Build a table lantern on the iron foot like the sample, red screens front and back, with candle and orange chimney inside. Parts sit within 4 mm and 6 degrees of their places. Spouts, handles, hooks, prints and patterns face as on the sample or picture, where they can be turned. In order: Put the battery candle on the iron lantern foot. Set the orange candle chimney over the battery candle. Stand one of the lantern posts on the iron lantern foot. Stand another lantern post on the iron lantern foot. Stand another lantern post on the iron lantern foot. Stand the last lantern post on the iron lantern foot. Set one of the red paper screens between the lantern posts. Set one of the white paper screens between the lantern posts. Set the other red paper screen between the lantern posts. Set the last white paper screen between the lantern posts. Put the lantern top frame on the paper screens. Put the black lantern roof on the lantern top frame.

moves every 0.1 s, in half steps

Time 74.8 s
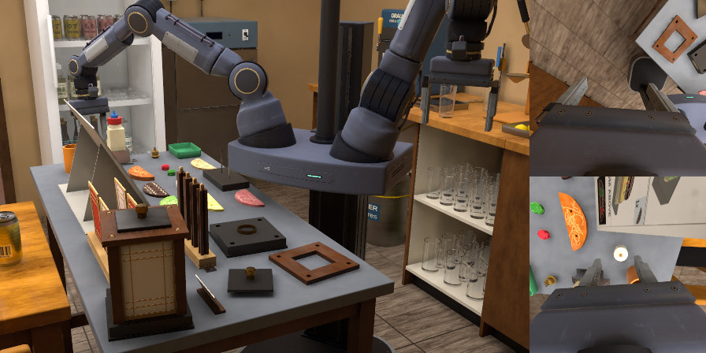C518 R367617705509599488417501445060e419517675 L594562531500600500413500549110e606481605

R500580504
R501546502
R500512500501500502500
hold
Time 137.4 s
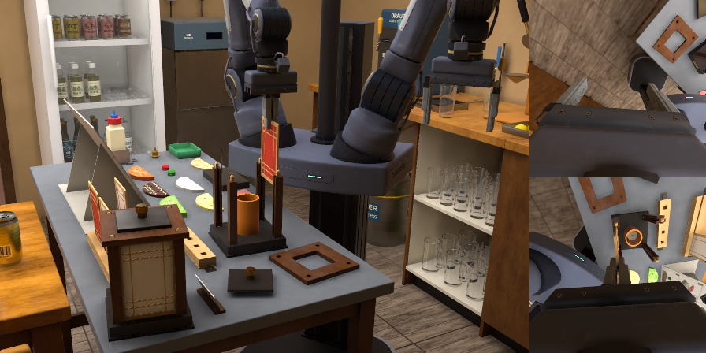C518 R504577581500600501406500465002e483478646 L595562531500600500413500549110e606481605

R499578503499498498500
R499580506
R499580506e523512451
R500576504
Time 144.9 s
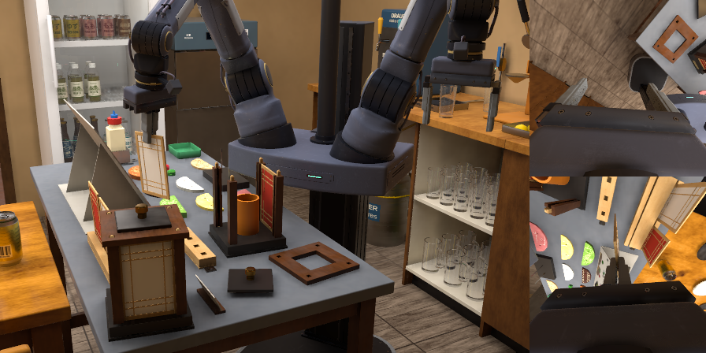C518 R437580575490599513436504424002e462487635 L595562531500600500413500549110e606481605

R562436522496460498500
R559438521499462498500
R561438520498462501500
R561442520498462501500
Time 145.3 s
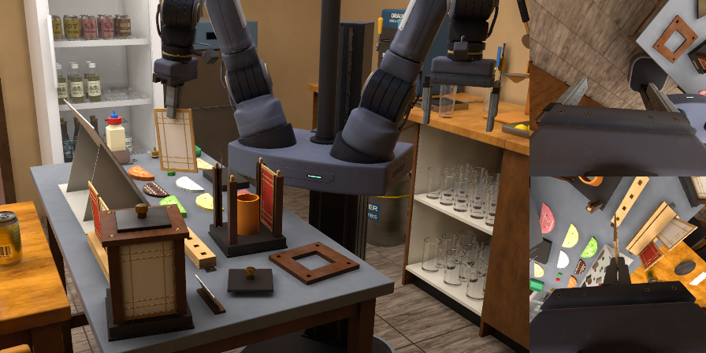C518 R451566579488599507460502408002e466482648 L595562531500600500413500549110e606481605

R562454522498462501500
R562468522498462501500
R561482520498460501500
R561492520499460503500
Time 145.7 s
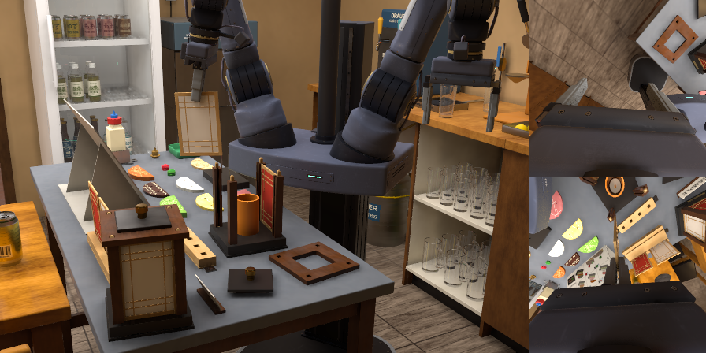C518 R464559583485599502488500401002e467480657 L595562531500600500413500549110e606481605

R562496522499462503500
R562496522498462504500
R562498522498462504500
R562502522500462504500
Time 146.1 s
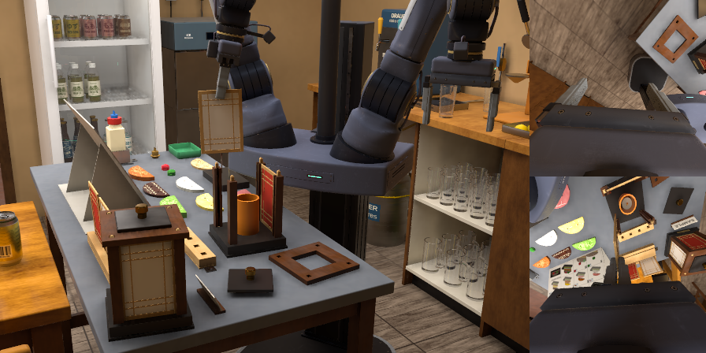C518 R477559587482598496517499401002e468479662 L595562531500600500413500549110e606481605

R552512518500466504500
R538522514499474503500
R521518510500486500500
R508506505500496500500
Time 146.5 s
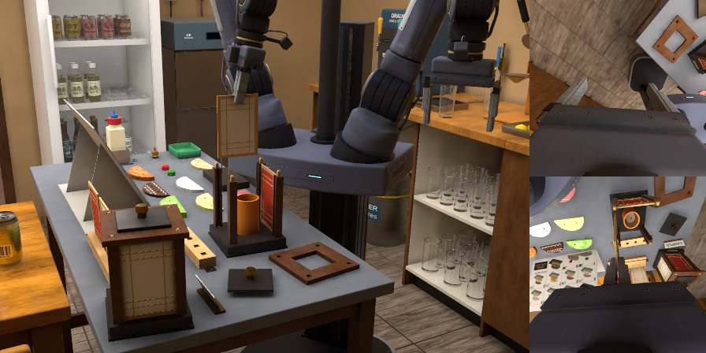C518 R486562589481598493535500406002e469479662 L595562531500600500413500549110e606481605

hold
hold
R500506504
R503514505
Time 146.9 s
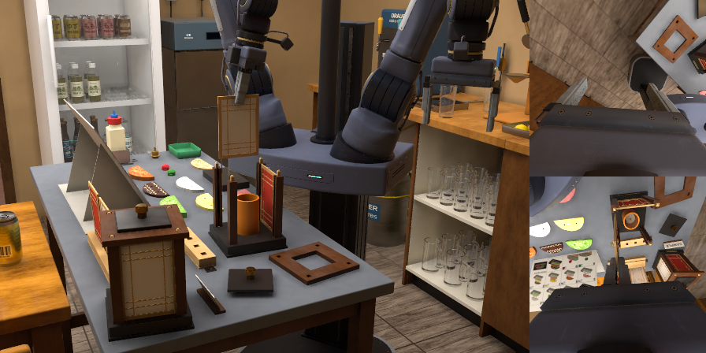C518 R486563589481598493535500406002e469479662 L595562531500600500413500549110e606481605

R502520503498502501500
R501520502
R499522503500500500500
R499526503
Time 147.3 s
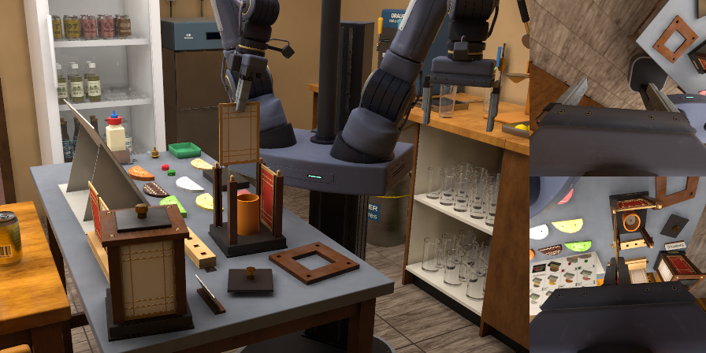C518 R486567589480598493535500406002e470479660 L595562531500600500413500549110e606481605

R499542503
R499560503
R499574503e515500461
R499578503
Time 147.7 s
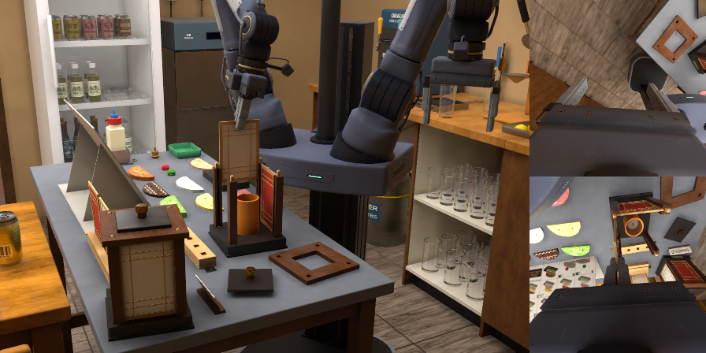C518 R486579590480598493535500406002e471479654 L595562531500600500413500549110e606481605

R502578503
R500578504
R499576503
R499568503
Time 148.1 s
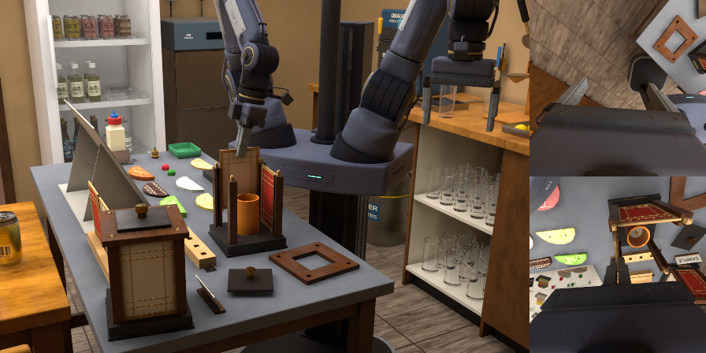C518 R486596590480598493534500406002e475481641 L595562531500600500413500549110e606481605

R499554503
R501536502
R502518503
hold
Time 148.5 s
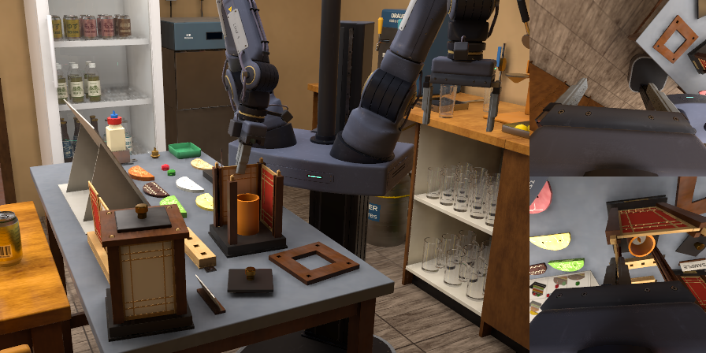C518 R486605590480598493534500406002e477483633 L595562531500600500413500549110e606481605

hold
hold
R499502503501500497522
hold
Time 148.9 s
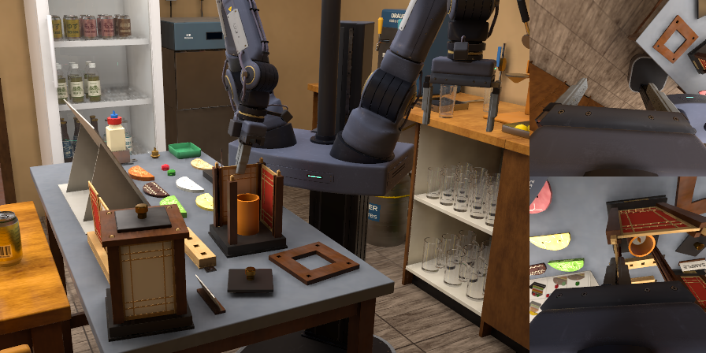C518 R486605590480598493534500406002e477483634 L595562531500600500413500549110e606481605

hold
hold
hold
hold
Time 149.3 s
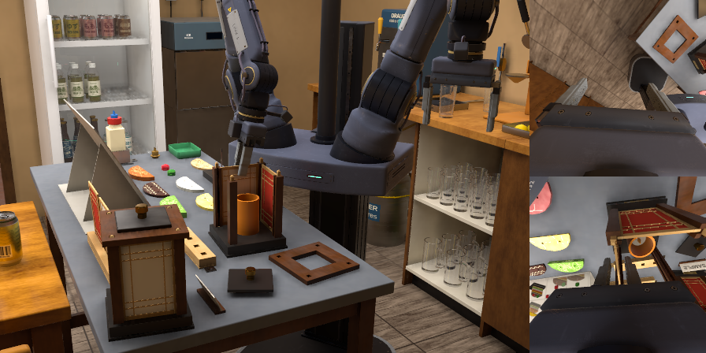C518 R486605590481598493535500406024e477483633 L595562531500600500413500549110e606481605

hold
hold
hold
R499470503
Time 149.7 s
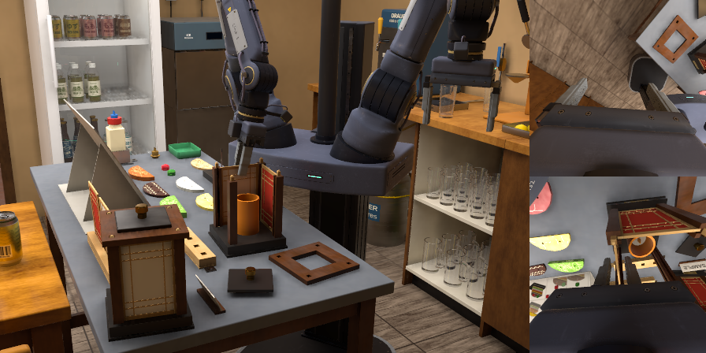C518 R486605590481598493535500406024e477483633 L595562531500600500413500549110e606481605

R497442502
R478436495499512498500
R454446487501524497500
R436466482501532497500
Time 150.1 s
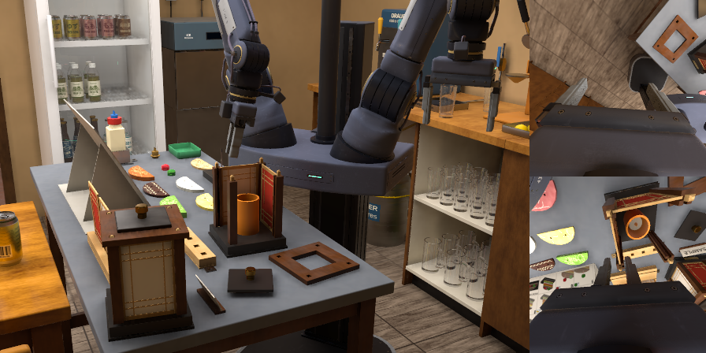C518 R480592588481598495524499403024e472481643 L595562531500600500413500549110e606481605

R429482479500536496500
R426492479501538494500
R425498477501538494500
R426504479501538497500
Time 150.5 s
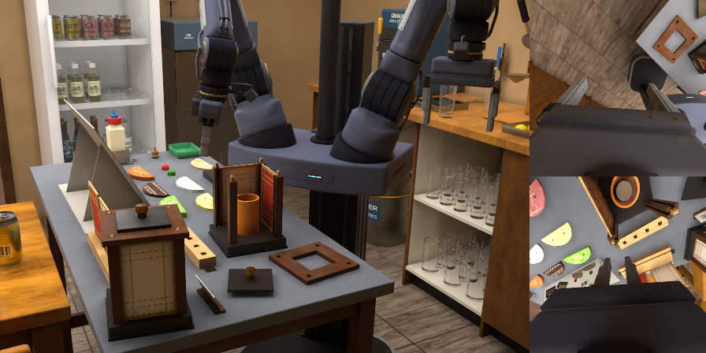C518 R464591582485599500497500400024e467482643 L595562531500600500413500549110e606481605

R428508477501538497500
R427508476502538499500
R428510477502538499500
R426510479502538499500
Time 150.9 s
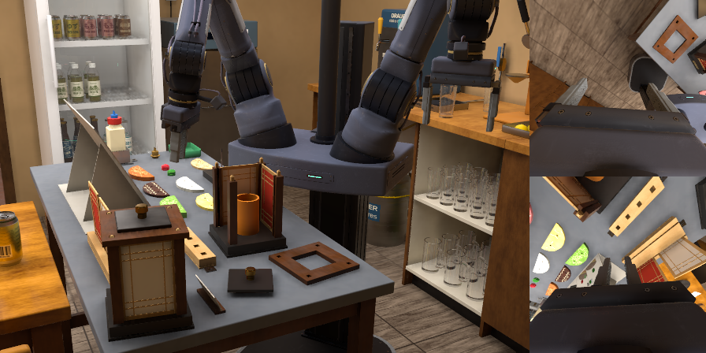C518 R449593577487599506469502405024e464486636 L595562531500600500413500549110e606481605

R425510480502538499500
R425510477503538501500
R428510477503538501500
R428510477503538501500
